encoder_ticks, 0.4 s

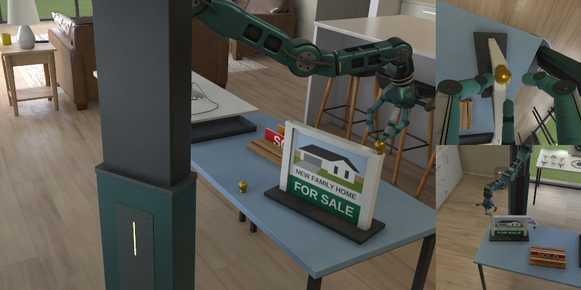R joints 55 56 46 4 -77 170, 407 -468 352, -19 19 -96, -68 68 27, 48, tips 0 -32 152, 28 16 152, -28 16 152. Torso joints 825. Base. Camera -979 -642 890, 81 42 -41, 47 -88 3
2676,2681,2569,2096,1168,3981,48,0,-32,152,28,16,152,-28,16,152,825,0,0,2048

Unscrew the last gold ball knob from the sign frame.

2674,2684,2483,2097,1250,3976,29,0,-20,149,14,8,148,-14,8,148,825,0,0,2048
